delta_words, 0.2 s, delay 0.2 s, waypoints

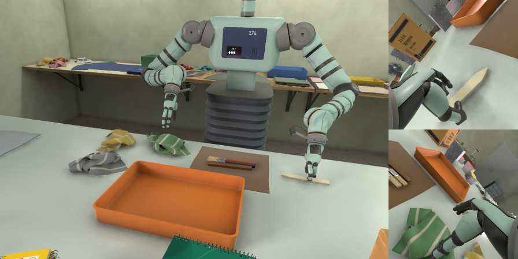R -84 352 960, -1 100 0, -24 0 -97, 81, tips 13 -10 103, 18 89 104, 3 90 105. L 401 455 742, 0 100 0, 28 0 96, 21, tips 13 -16 90, 14 -63 91, 5 -37 63. Base. Camera 470, 1 37 93, 100 -3 0

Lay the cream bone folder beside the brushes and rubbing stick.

R right 0t500500500i500500500m500500500 L down 7 near 1 open 1t500500500i500500500m500500499 B500500501
